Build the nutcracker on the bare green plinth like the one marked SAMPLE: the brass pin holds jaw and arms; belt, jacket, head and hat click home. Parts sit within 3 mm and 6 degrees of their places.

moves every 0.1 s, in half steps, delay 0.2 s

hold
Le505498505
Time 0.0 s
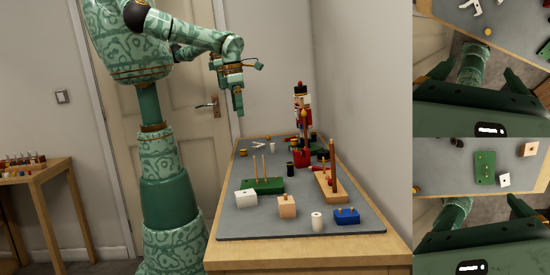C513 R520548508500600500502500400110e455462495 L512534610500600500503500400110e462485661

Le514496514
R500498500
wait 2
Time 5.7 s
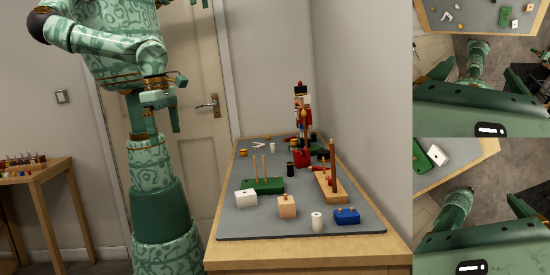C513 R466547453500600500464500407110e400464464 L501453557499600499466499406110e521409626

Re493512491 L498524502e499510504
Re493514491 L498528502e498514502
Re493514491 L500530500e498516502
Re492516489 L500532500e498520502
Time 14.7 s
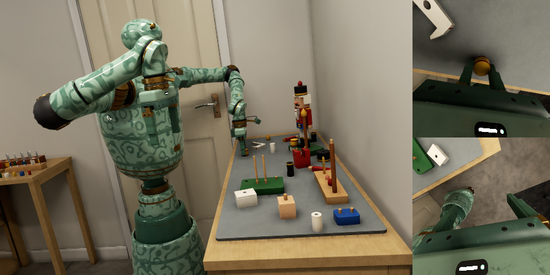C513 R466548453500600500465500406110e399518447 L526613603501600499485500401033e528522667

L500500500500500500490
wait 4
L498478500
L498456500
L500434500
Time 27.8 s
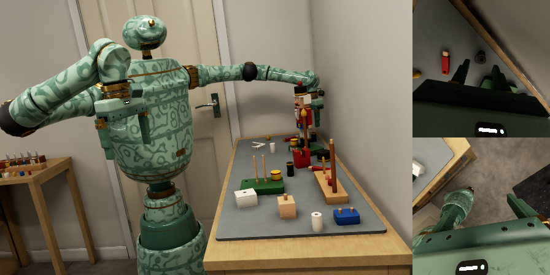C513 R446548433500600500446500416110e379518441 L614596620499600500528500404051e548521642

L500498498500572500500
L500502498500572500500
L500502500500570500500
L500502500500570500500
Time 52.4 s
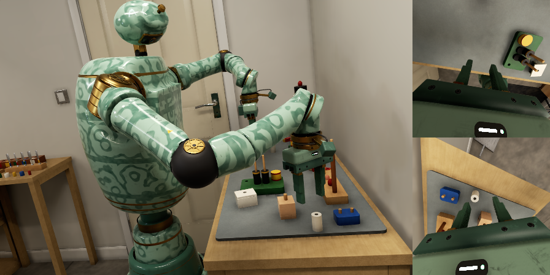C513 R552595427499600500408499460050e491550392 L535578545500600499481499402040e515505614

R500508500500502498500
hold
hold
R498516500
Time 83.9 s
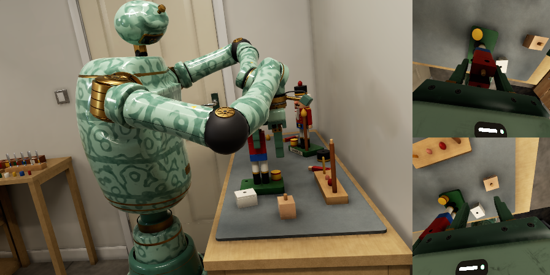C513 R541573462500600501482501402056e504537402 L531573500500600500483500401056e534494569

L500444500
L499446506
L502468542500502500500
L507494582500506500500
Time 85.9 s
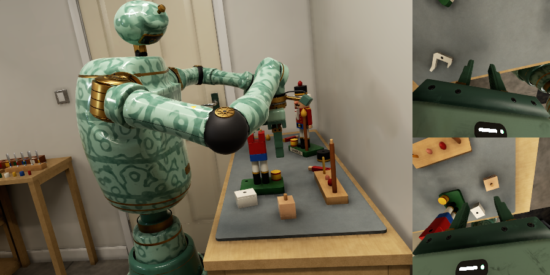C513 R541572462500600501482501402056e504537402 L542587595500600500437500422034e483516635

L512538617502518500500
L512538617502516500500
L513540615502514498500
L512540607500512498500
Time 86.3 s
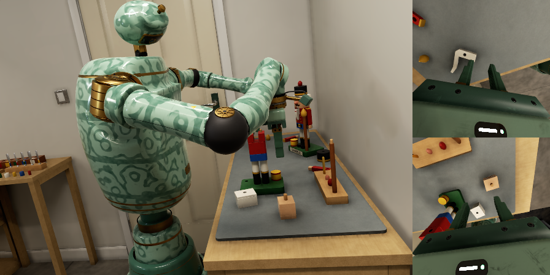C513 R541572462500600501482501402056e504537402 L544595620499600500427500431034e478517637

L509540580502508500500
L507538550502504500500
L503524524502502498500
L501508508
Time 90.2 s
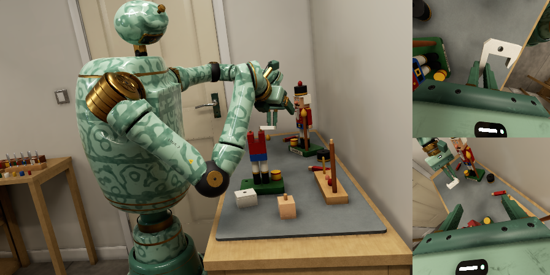C513 R552548503546554570581506442088e491574437 L558579567483596476402485509011e509514621

L518448381477536497500e555488442
L518448381477534497500e554492436
L518450381479530495500e553494430
L519450383481526494500e549494427
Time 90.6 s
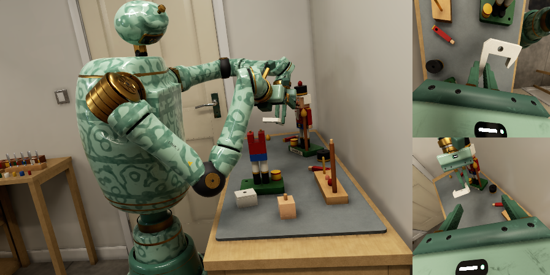C513 R553547506548550572583501444088e490576442 L562569542476591466408490538011e521511608

L517452389483524496500e542490424
L514460409487516496500
L509472434492510497500
L504486467
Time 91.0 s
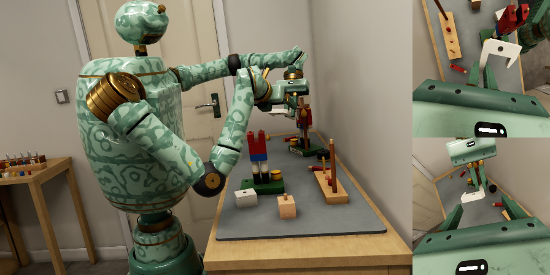C513 R554547506548550572583501444088e489576442 L566559519473587460416498554011e530509593

hold
hold
hold
L500500500
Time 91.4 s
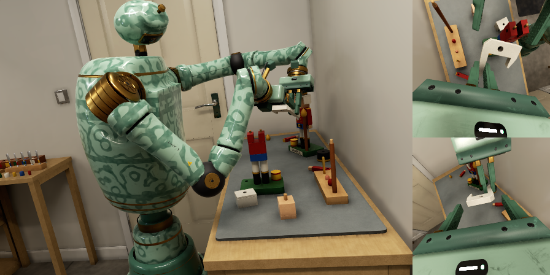C513 R553547506548550572583501444088e489576442 L566557514472587459417500556011e531508589

hold
R503502508
R509508521500498500500 L498498500
R514514528
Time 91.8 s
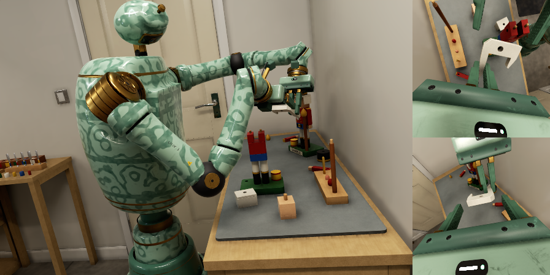C513 R554548507548550572583501444088e489576442 L567557514472587459417500555011e532509589

R516516528
R513514522
R511512521
R508510515
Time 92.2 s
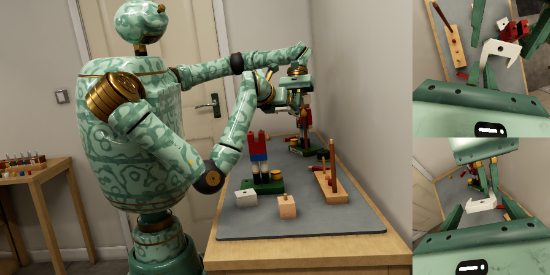C513 R557551513548550572583501445088e490576446 L566557514472587459417500555011e532508589

hold
hold
hold
R498498500502500500460
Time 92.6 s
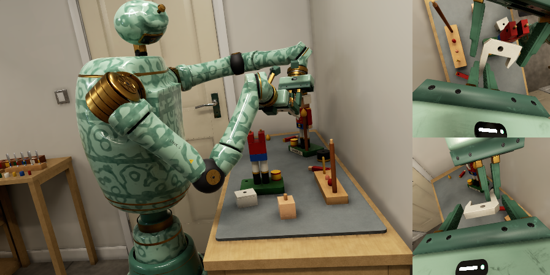C513 R558552515548550572583501445088e489576447 L566557514472587459417500555011e532508589

R500498500500500500460
R500500500500500500460
R498500500500500500490
R498498500500500500490
R498498500500500500490
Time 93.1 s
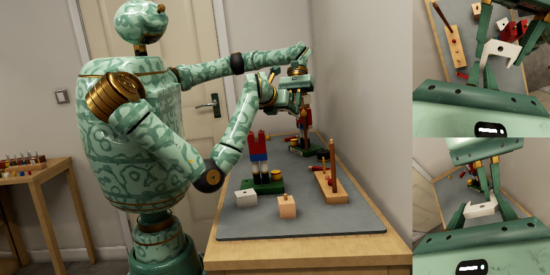C513 R558552515548549573583501445066e489576447 L566557514472587459417499555011e532509589

hold
hold
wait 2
L500500500500500500519
hold
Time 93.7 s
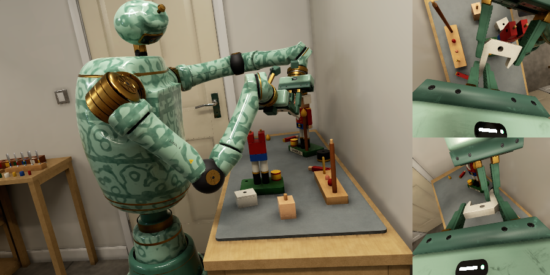C513 R558552514548549573583501444066e489576447 L566557514472587459417500556011e532508589

hold
hold
L503484508507500495500
L513460524519500487500
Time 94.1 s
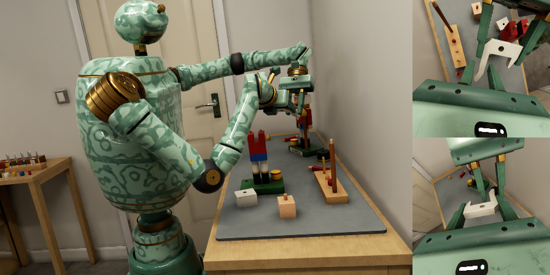C513 R558552515548550573583501445066e489576447 L567557514472587459417499556030e532509589

L518450530526500480500
L518460526528500480500
R500500486500500502500 L510478517522500485500
R505500463499502506500e506500483 L505492507513500492500
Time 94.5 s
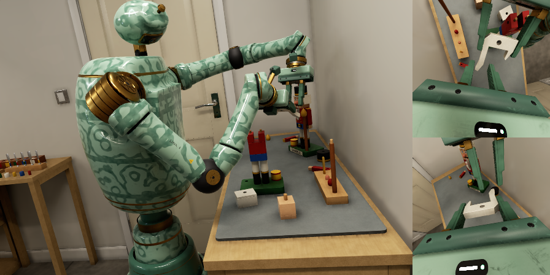C513 R558552515548549573583501445066e489576447 L570549520483595474417500556030e531500588

R501500447495510521500e517490476
R487504447489520542500
R474506455483530555500
R465506466479534557500
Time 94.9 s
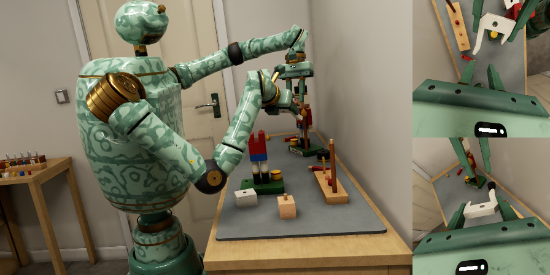C513 R558553505544559568578513438066e493573442 L571548520486597479417500556030e531498587

R463506477479538555500
R461506483477540554500
R460504485475544552500
R458504485472546548500
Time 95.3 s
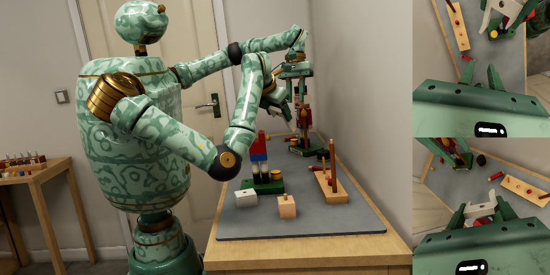C513 R550554500531583547550528418066e504560434 L571548521486597479417500556030e531498587

R456504486472548544500
R454502488469550540500
R449502493469550536500e531388502
R444504503468548531500
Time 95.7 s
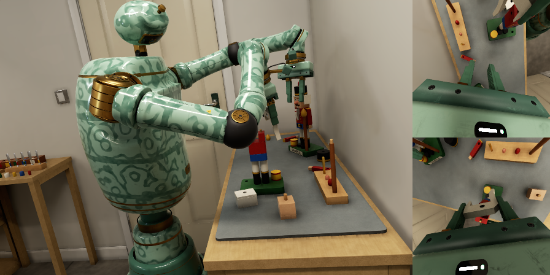C513 R541555498513597520510519402066e514536426 L571548520486597479417500556030e531498587

R449512509475536522500e515418522
R467522510487518510500e506462513
R481522507
hold
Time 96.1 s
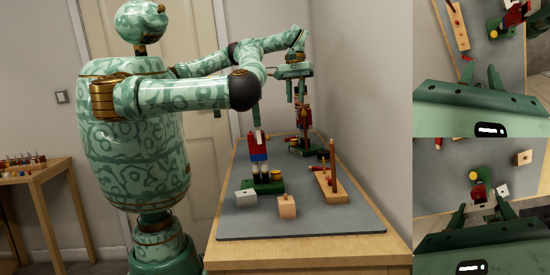C513 R531558499500600501483501401066e517520430 L571548521486597479417500556030e531498587

R498502500500500500500
hold
hold
R501516504
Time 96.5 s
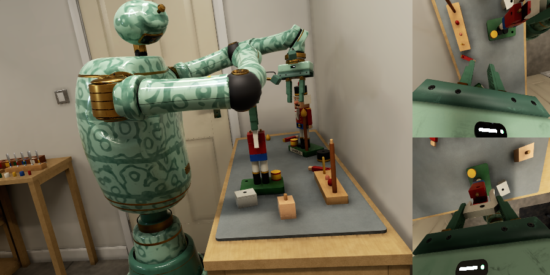C513 R530560500499600501483501402066e517521430 L571548521486597479417500556030e531498587

R501534506
R501536506
R499528504
R498520502
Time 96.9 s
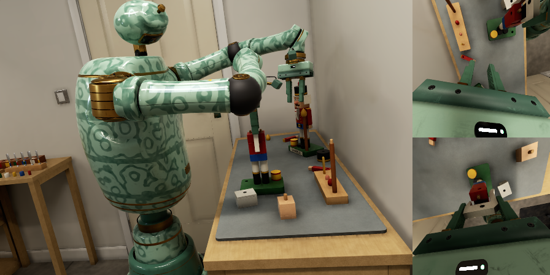C513 R531565501499600501483501402066e517525431 L571549521486597479417500556030e531498587

R498518500e498522502
R500524500e496528503
R500530500e494530503
R498526500
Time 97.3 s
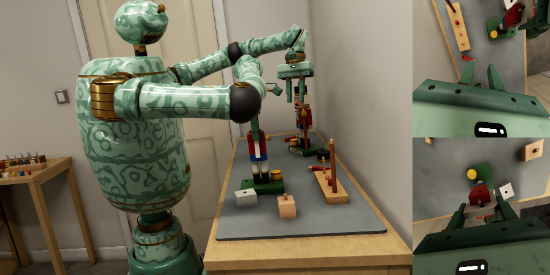C513 R531570501499600501483501401066e516530431 L571549521486597479417500556030e531498587

R498520500
R498512500
R500504500
hold
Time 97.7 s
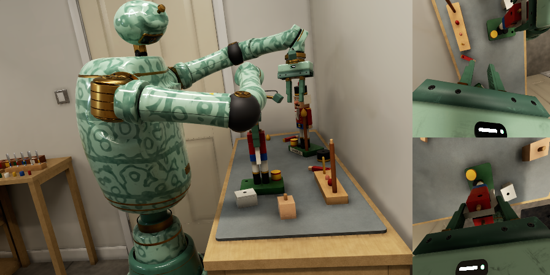C513 R531574501500600501483501402066e516534431 L571548521486597479417500556030e531498587

hold
R500502500500500500515
hold
hold
R498498500
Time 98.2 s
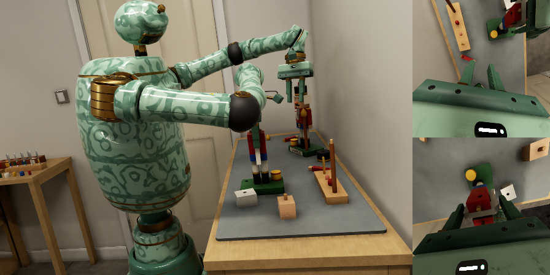C513 R531574501499600501483501402081e516534431 L571548521486597479417500556030e531498587

R498494500 L500502498498498500500
R500478500 L507520493494496501500
R500462500 L517544488488490502500
R498450500 L526568480478480505500e507552507
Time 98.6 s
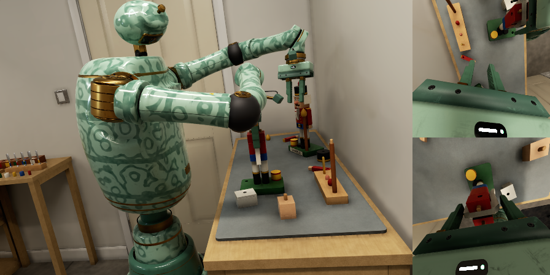C513 R531573501500600501483501402081e516532431 L571550520486596477416501554030e531500587

R492446501 L533586473467470508500e504568514
R459454508 L538594469459466513500e500582512
R423468512e504466499 L538594469458464516500
R415484511500500502500e503478506 L536592467460466515500
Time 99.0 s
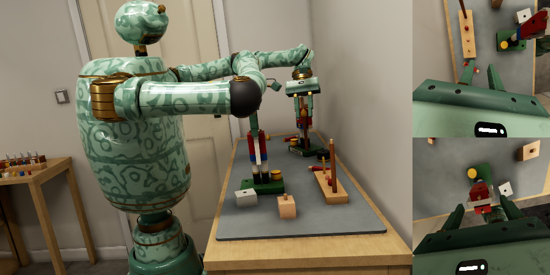C513 R527562501500600501483501401081e517523431 L578567514486588455407504537030e532513588

R431494509e501486508 L534588467464472515500
R460498505e501492506 L524570469475480509500
L511548474487488506500e495554478
L502524484e496534486
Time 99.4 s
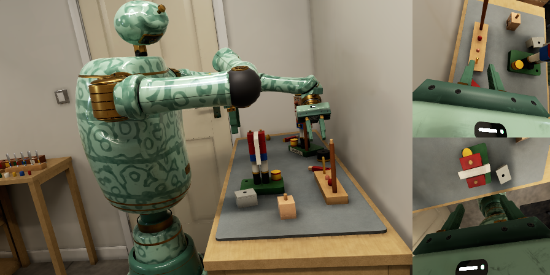C513 R514560503499600501483501401081e518519432 L584585508488573432401500517030e532530585

hold
hold
hold
hold
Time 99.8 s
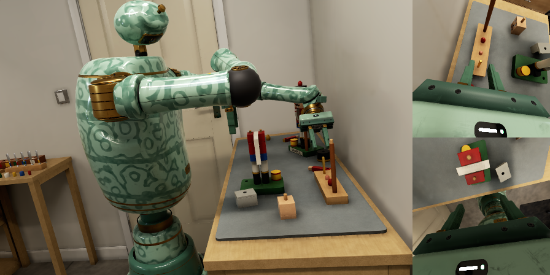C513 R513560503499600501483501401081e518519432 L585589506489571430401499515030e532534583

L498510488498500500500
L497522478
L497526474
L497520476
R498498500 L495518480
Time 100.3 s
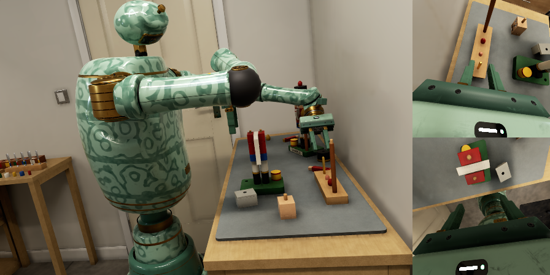C513 R513560503499600501483501401081e518519432 L585592503489570430401499515030e532537580

L496516482
L497510490
hold
hold
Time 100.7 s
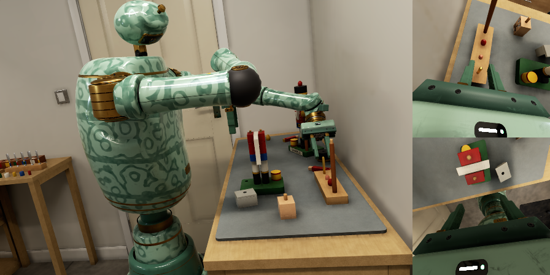C513 R513560503499600501483501401081e518519432 L584595499489570430401499515030e532539577

L500498500500500500470
hold
hold
L498500500
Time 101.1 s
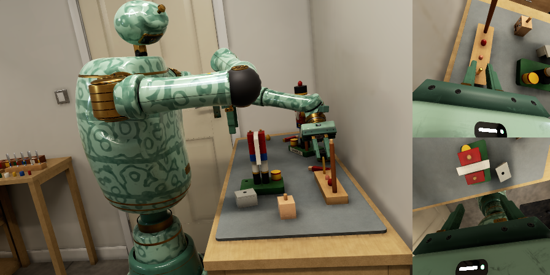C513 R513560503499600501483501401081e518519432 L584596499489570430401499515007e532539577

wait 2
L498488500
L498476500
L500470500
L500468500
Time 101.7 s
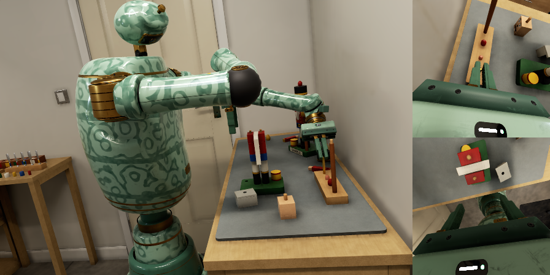C513 R513560503499600501483501401081e518519432 L584594499489570430401499515007e532538578

L500460500
L498452500
L498438498e506462513
L498430498
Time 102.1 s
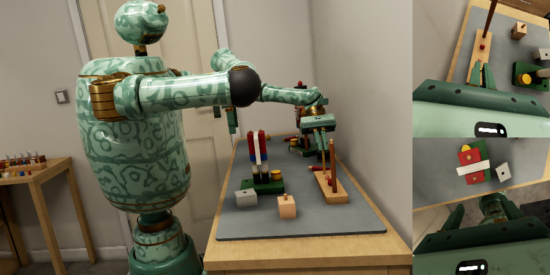C513 R513560503499600501483501401081e518519432 L584587499489570430401499515007e533534580

L500438500
L498456500
L498476500
L500490500
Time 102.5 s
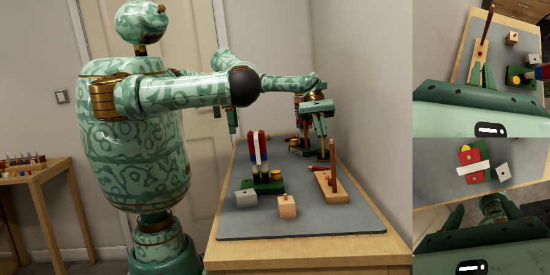C513 R513560503499600501483501401081e518519432 L584574499489570430401499515007e533527582

hold
hold
hold
B498503495
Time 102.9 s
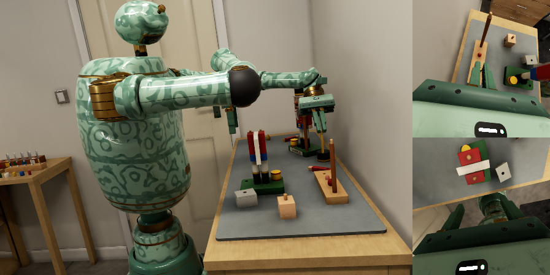C513 R513560503499600501483501401081e518519432 L584572499489570430401499515007e534527582

B494509485
B489516473
B485521463
B481527454
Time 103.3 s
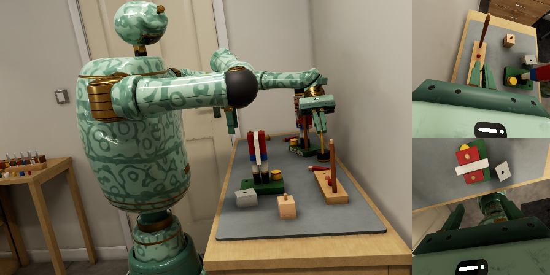C513 R512560504499600501479501402081e513519432 L582572496486570430402499519007e535527581

B478532447
B476536440
B475539435
B473541432
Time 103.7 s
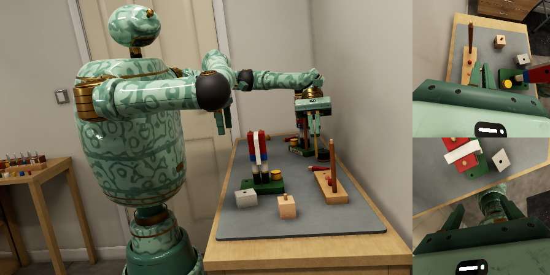C513 R504560506499600501464501407081e495519435 L573572488475570433406499534007e539527579

B473541431
B473541431
B474539434
B476536439
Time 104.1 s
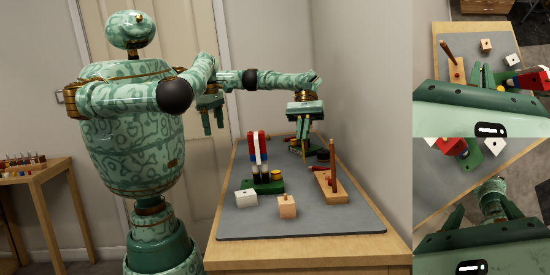C513 R495560511499600502446501416081e472519444 L559572480462570440415499552007e544527576

B478533445
B481529452
B484523461
B488517471
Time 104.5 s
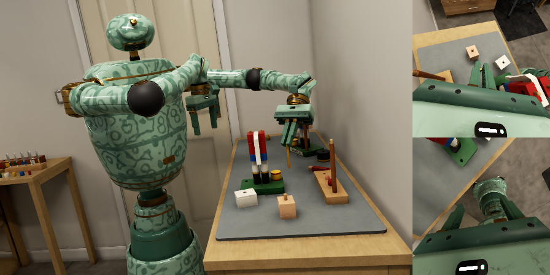C513 R489560517500600502433501426081e455519454 L546572475453570447425499566007e548527572

B492510481
hold
hold
hold
